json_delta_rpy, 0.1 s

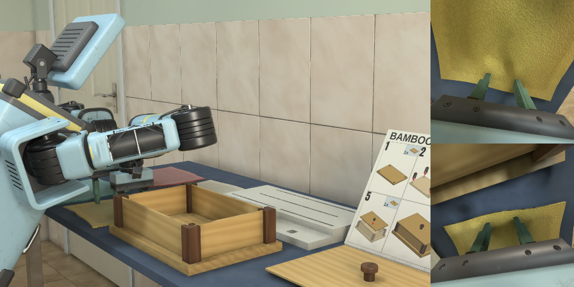R 352 -113 17, 0 0 -100, -100 5 0, 48. L 364 88 17, 0 0 -100, -100 5 0, 50. Base. Camera -416 -1653 503, 55 81 -17, 82 -57 -2

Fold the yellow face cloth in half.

{"left": {"grip": 0.43}}
